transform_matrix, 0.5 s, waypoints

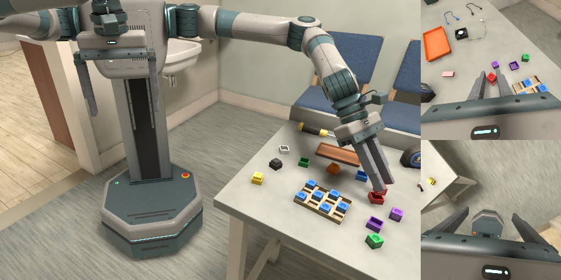R 602 29 228, 0 0 -100, 0 -100 0, 128. L 782 626 62, 61 27 -74, 41 -91 0, 30. Camera 1201 121 498, -83 15 -53, 18 98 0
right matrix: 1.000 -0.001 -0.002 0.602 -0.001 -1.000 -0.002 0.029 -0.002 0.002 -1.000 0.228; gripper: 0.128
left matrix: 0.681 0.406 0.609 0.782 0.301 -0.914 0.272 0.626 0.667 -0.002 -0.745 0.062; gripper: 0.030

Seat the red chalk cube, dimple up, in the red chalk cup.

right matrix: 1.000 -0.001 -0.001 0.602 -0.001 -1.000 -0.001 0.029 -0.001 0.001 -1.000 0.228
left matrix: 0.681 0.406 0.609 0.782 0.301 -0.914 0.272 0.626 0.667 -0.002 -0.745 0.040; gripper: 0.026
